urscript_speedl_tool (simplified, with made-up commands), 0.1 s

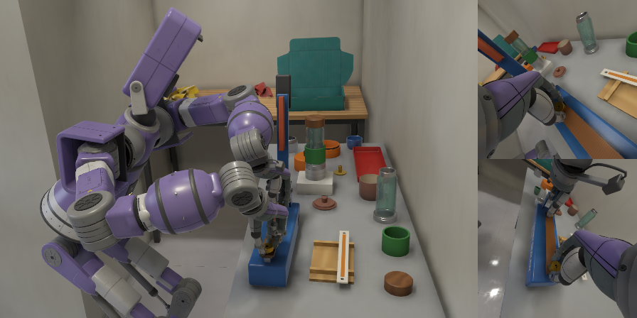R 27 584 953, 0 100 0, 61 0 79, 21, tips 15 28 124, 24 64 125, 6 63 125, -10 42 56. L 69 585 1149, 0 100 0, -55 0 -83, 20, tips 15 -29 124, 24 -64 126, 5 -63 125, -10 -42 56. Base. Camera 682, -2 37 93, 100 6 0

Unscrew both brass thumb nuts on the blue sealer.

right: speedl(in_tool([0.000, 0.000, 0.000, -0.01, -0.01, 0.75]), a=5)
right: rq_move(196)
right: set_thumb([-0.009, -0.015, 0.001])
right: set_index([0.000, 0.000, 0.000])
right: set_middle([0.000, 0.000, 0.000])
right: set_ring([0.000, 0.000, 0.000])
left: speedl(in_tool([0.000, 0.000, 0.000, 0.04, 0.01, 0.75]), a=5)
left: rq_move(198)
left: set_thumb([0.000, 0.000, 0.000])
left: set_index([0.000, 0.000, 0.000])
left: set_middle([0.000, 0.000, 0.000])
left: set_ring([0.000, 0.000, 0.000])
set_base([0.000, 0.000, 0.00])
